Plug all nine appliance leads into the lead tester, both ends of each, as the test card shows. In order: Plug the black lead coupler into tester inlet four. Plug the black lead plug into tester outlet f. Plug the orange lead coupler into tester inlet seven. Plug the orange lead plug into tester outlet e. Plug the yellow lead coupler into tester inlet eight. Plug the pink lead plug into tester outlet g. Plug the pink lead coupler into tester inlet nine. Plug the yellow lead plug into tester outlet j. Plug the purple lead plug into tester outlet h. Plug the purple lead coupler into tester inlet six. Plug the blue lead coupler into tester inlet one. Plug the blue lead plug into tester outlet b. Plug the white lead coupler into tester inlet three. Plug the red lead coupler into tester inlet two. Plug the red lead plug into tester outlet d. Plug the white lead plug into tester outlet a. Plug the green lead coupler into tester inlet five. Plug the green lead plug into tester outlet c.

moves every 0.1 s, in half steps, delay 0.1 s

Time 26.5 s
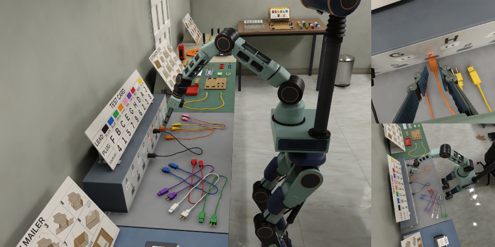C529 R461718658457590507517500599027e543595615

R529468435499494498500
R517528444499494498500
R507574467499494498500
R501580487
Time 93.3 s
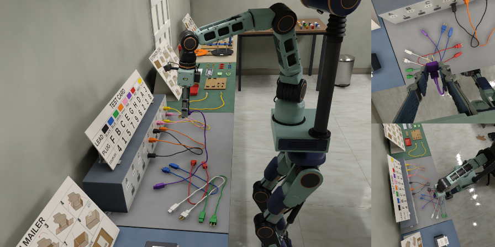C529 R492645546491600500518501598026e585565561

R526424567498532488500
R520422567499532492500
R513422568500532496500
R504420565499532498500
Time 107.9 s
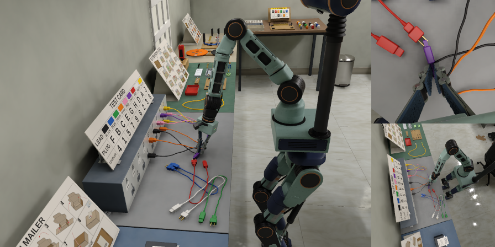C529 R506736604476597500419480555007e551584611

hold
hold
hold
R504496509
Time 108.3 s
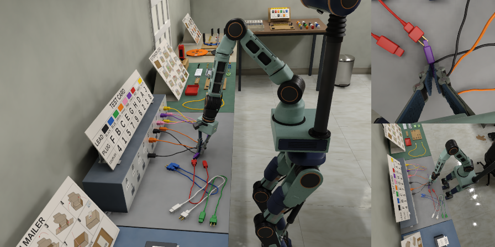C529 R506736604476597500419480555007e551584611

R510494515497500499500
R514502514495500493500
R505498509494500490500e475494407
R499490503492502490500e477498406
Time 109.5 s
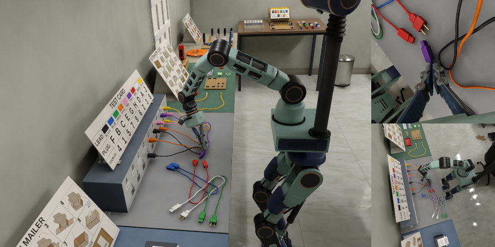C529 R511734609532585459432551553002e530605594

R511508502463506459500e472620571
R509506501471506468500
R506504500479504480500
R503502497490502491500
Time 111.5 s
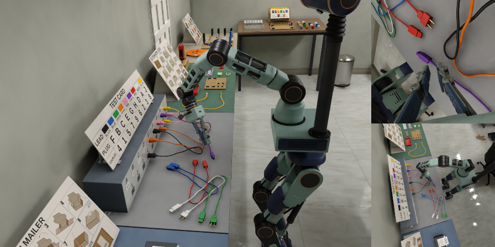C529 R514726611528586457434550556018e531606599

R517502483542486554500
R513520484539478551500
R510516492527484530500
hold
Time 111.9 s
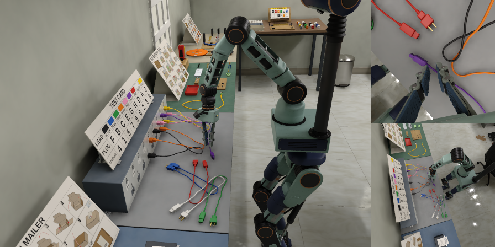C529 R518727607494599486417503556018e549581588

hold
hold
R505506496503478501500
R510514492507454502500e496504500
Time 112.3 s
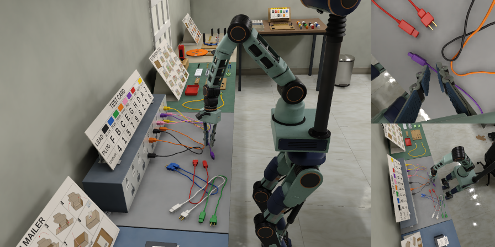C529 R518727608493599489416500554018e551579588

R510516492509444501500e495506498
R506516493510442503500e496504506
R505516496508440505500e496504517
R504518499507444506500
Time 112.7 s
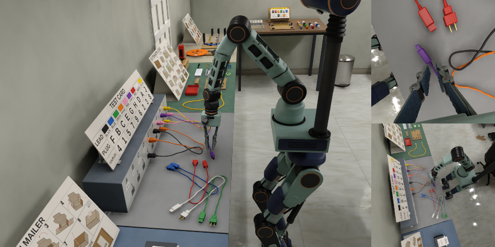C529 R519731606495600492401496514018e551580589

R502526499505462502500
R499530498503482501500e486518531
R499520496501492502500
hold
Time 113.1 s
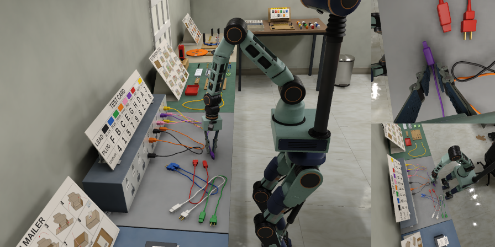C529 R520736605495600494401494489018e548582595

R500498500
hold
hold
hold
R500500500500500500482
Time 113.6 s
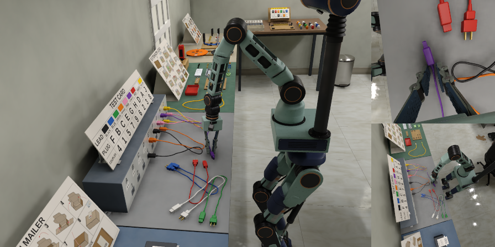C529 R520736605494600494401494488018e548583596

hold
hold
hold
hold
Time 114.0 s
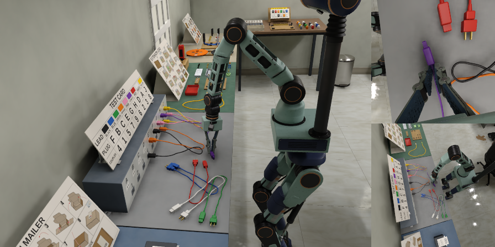C529 R520736605494600494401494488008e548583596

hold
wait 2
R500500500500500489500
R499496498501500476500
R499492496505500462500
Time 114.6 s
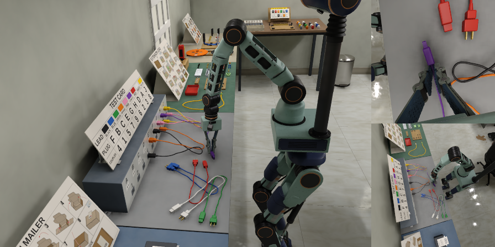C529 R520736606500600494401499488008e547583594

R501490497507500452500
R502492499509500445500
R504496500510500443500
R504500499509500441500e438608462
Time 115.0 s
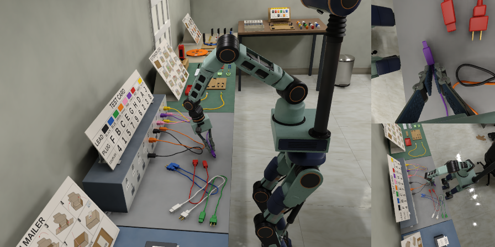C529 R520734605535593498407535489007e537595575

R503504497507500441500
R504508499507500446500
R506508498505500453500
R506506498503500464500
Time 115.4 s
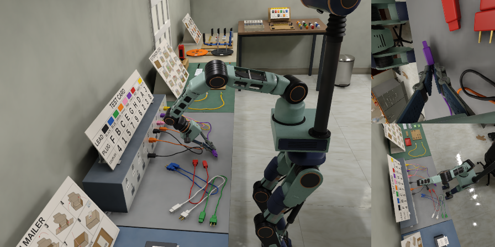C529 R520735605571570504430571492007e525619570

R504504499501500476500
R502502499501500487500
hold
hold
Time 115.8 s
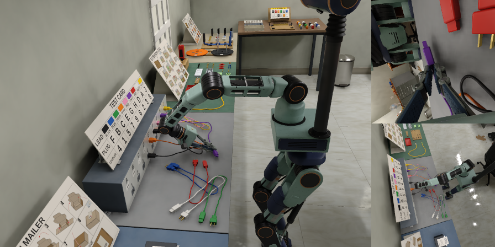C529 R521735604581558505442581493007e521633572

hold
R503500501498502501510
R504496500
R492488501500500500500
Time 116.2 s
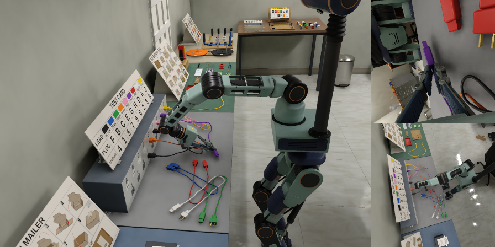C529 R521735604581559504442581493011e521633573

R478482500
R478476500499500513500e510464492
R487472499495500532500e525412482
R500470500493500550500e549364481
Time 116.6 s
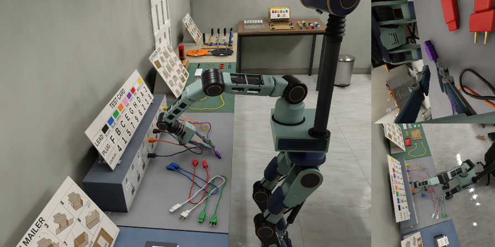C529 R517731604576564504436576492018e522629572

R511474502493500559500e567350489
R511484502495500538500
R504492500499500513500
hold
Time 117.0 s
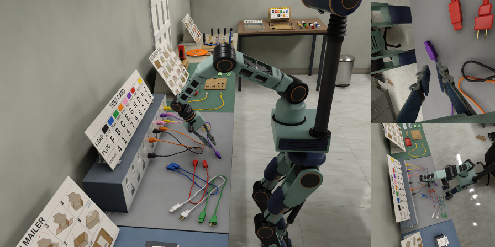C529 R519726605552586501415552490018e533603570

hold
R510498494483488517512
R519498488466476534500
R522494490457472538500
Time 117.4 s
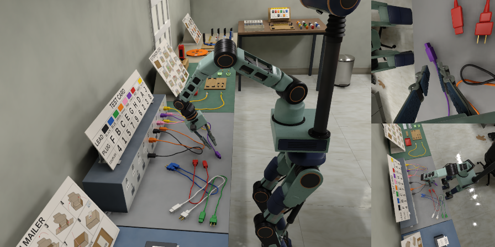C529 R520726604544590496412543480026e535599572

R519496488452474536500
R519496488451480529500
R519494488456484525500e533480607
R512496491472490515500e522492573
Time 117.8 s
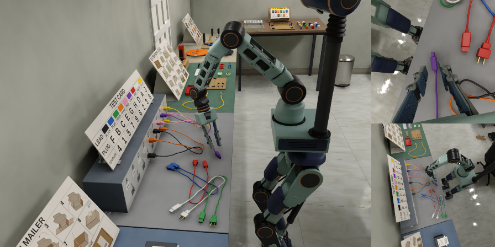C529 R525725601524592470411508455030e545586592

hold
R499500498
hold
hold
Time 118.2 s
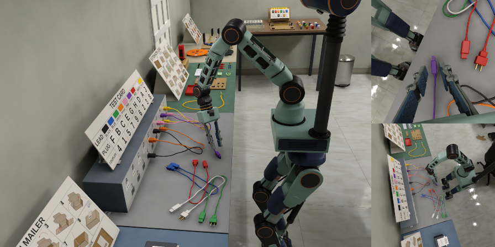C529 R526725600521590463412500452030e547585601

hold
R511516489508514503507e510490505
R521532483513526506500e515486511
R519538488510522505500e508498521
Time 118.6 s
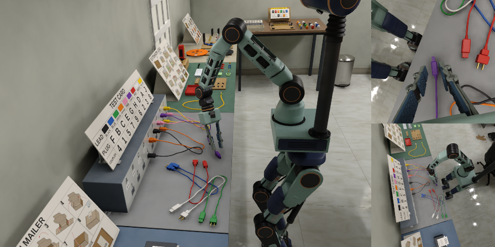C529 R527727598517592465409501459032e548584602

R511540496508514503500e498512529
R506526500e499508524
R506506500e505500518
R505496502e509496512
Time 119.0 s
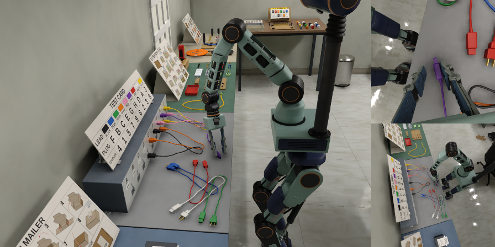C529 R530734598512594468406501467037e549585607

R506494504e511494511
R508494503e511494511
R510492503e511494511
R510494503e512494510
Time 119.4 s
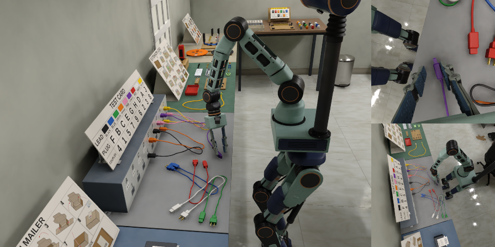C529 R532732598512594468406501467037e551584609

R508494503e511496511
R508494503e510496509
R508494503e510496509
R505490502e514494508
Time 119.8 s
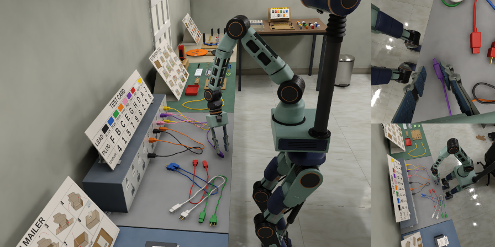C529 R534731599512594468406501467037e553582611

R501484502497500499500e515490505
R488476509490500497500e508498514
R476472516484500493500e502508523
R482482513487500494500e498510518
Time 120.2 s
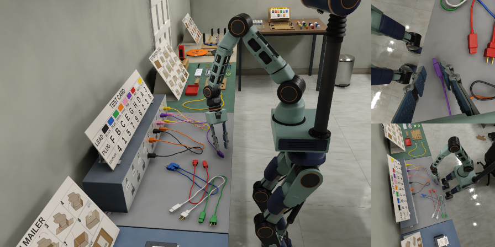C529 R532727600513592464406500467037e556581613

hold
R500500500
hold
hold
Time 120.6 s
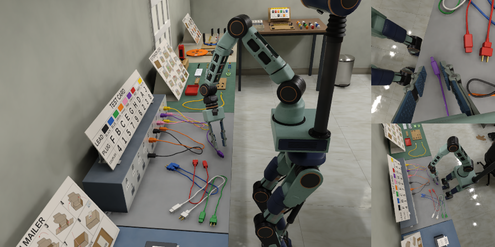C529 R530725601515590460406501467037e556582616

hold
R491510510520496503481
R482522520540492508500
R482530520549490511500
R486534518549490511500
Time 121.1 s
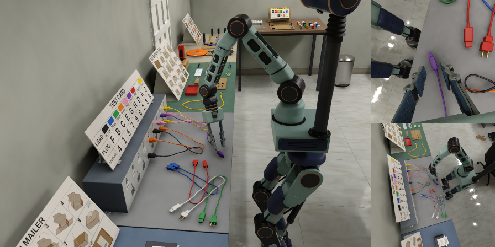C529 R529728604513595473407503464037e554581609

R491536510533494507500
R496534501
R501522502
hold
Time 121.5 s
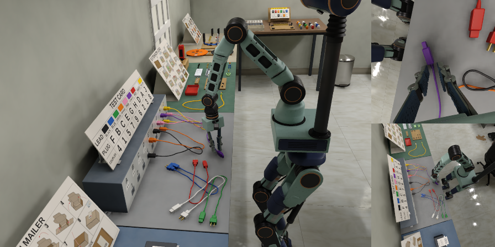C529 R527735606510600497408508461018e548583596

hold
hold
hold
hold
R500500500500500500483
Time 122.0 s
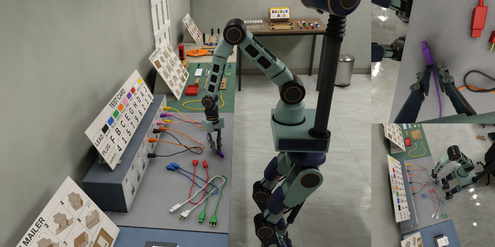C529 R527736606509600497408508461018e547583596

hold
hold
hold
hold
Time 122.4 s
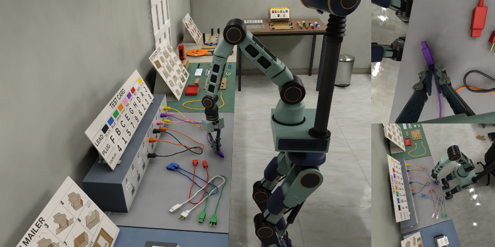C529 R527736606509600497408508461008e547583596

hold
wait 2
R496494501500508500500
R490488506500518500500
R482484515500532500500
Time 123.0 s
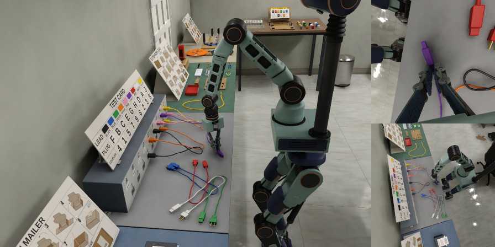C529 R526735607509600497406508465008e548583596

R474482523501544502500
R470482527499556515500
R465482531499564530500
R465486533503568542500
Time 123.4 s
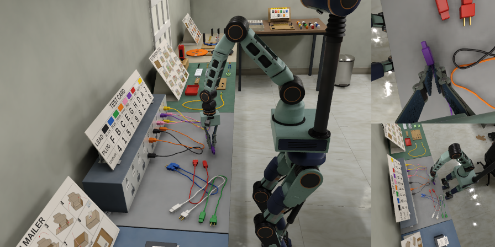C529 R520732612500600495400500502008e550581598

R463488531511568545500
R462492530519566544500e529502570
R459496528524568545500e499522558
R460500524527564541500e459540522
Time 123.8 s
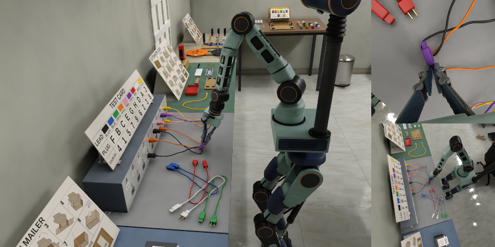C529 R512730619469594514419466548008e558579612

R458502518531562535500e427556483
R457506517535558529500
R458510514537556524500
R461514511536550521500
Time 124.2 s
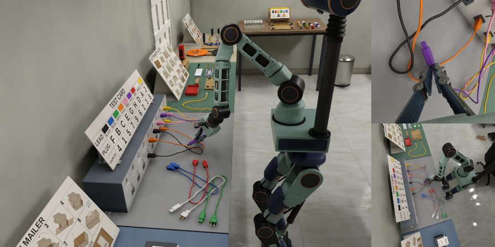C529 R503730624462577552459436565008e545590610

R466516507534544515500
R472516506523536508500
R478514504512526504500e469550482
R487510505505514502500
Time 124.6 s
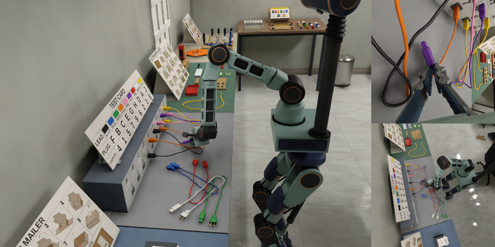C529 R497733626477560576485420558008e530607597

R493510503501508502500
R496506500500504500500
hold
hold
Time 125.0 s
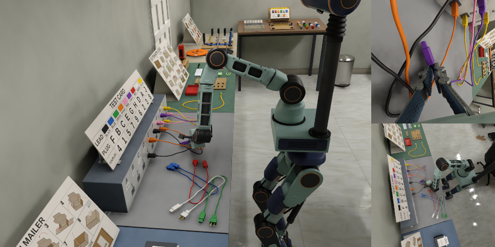C529 R495735626481559579489419558007e527611597

hold
R502498499500500500510
R503496497
R504490488
R505484479497500499500
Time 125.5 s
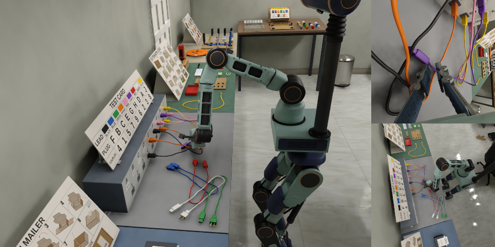C529 R496734625481559579489419558018e528611597

R505476481484500498500
R504472488470500494500
R503474503451500491500
R499476515437502486500e592420606
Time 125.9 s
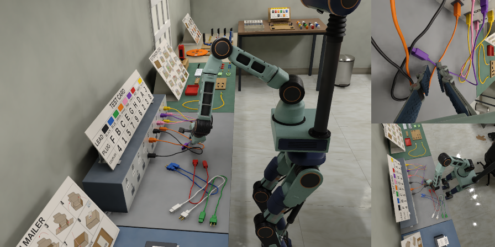C529 R497729622483572568486430570018e533602600

R498476522430500486500e602440621
R492480523430496491500e599472625
R485488517439484508500
R480494510448474526500
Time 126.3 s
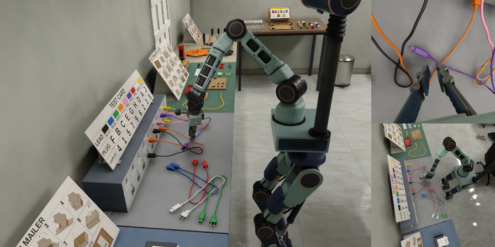C529 R495725625489596524481474595018e553589624

R487498505463476527500
R491500504479484519500
R492500501485490512500
R494500500485492510500
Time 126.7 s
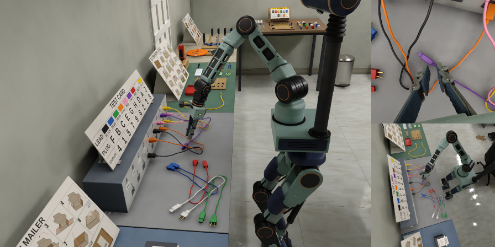C529 R493724626471596498469493595018e569591642

R497502503486490509500e547546566
R500510496486488508500e565590597
R497504499486492509500e586632613
R493494509491498510500e570600576
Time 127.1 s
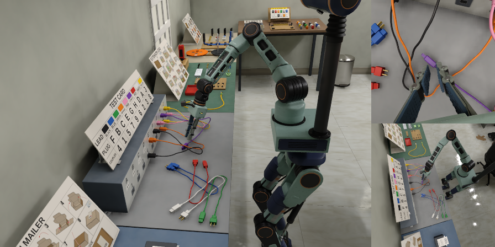C529 R492725625466593485462501592018e579603657

R495494508e529538525
Re506508504
hold
R503496501
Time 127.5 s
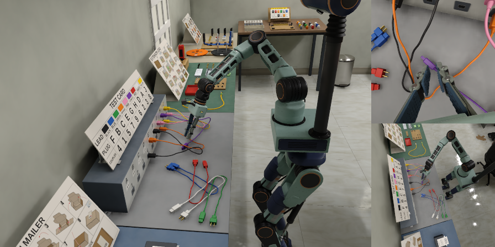C529 R491724626463591482462502592018e588616667

R511476500e518492502
R523452498501502497500e536486503
R538422498505506492500e543456490
R549400498508510486500
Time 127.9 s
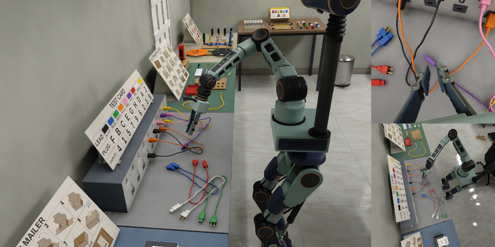C529 R495716626464592484463502593018e592614667

R551392498507512484500
R551394498506512483500
R542416497503510486500e534470483
R528438496501506491500e529498502
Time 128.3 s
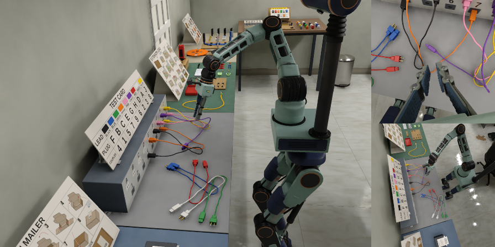C529 R506693626473596492471499596018e602598659

R515468499e514504503
hold
R500500500
hold
